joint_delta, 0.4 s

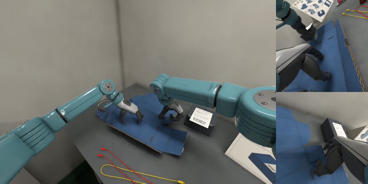R joints 111 2 -108 55 86 -96 131, 632 -87 835, -3 19 -98, 18 -96 -19, 28, tips 17 18 106, 16 79 109, 6 44 75. L joints 82 25 -58 69 90 -76 -50, 617 102 817, 2 -1 -100, -11 99 -1, 59, tips 15 -11 123, 20 -86 125, 4 -85 125. Torso joints 169. Base. Head 8 31. Camera 216 10 1245, 85 12 -52, 13 -99 0

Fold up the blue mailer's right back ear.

R477352533281419461391496t499500501i502491498m500500500 L484499494487496509483502t500502501i501502500m500499500 T498
